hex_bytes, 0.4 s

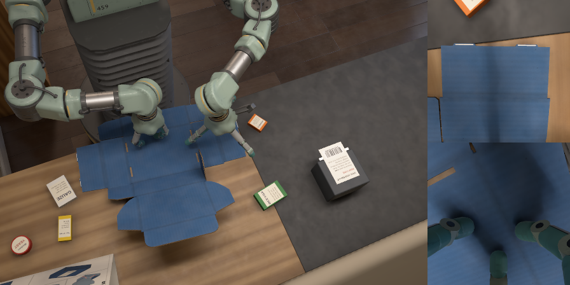R -120 1166 521, 0 100 1, 66 0 75, 37, tips 0 -36 148, 23 14 147, -15 8 145. L 106 1123 512, 21 98 5, 70 -12 -71, 142, tips 0 109 127, 95 -55 129, -99 -57 125. Base. Camera 2024, 6 92 39, 100 -6 0

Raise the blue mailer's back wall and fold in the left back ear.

69B72C7347F87FE89FA108007728169498B985F6B68BA85BA7E47982087782B5F1000800800800800800800812809818805801800
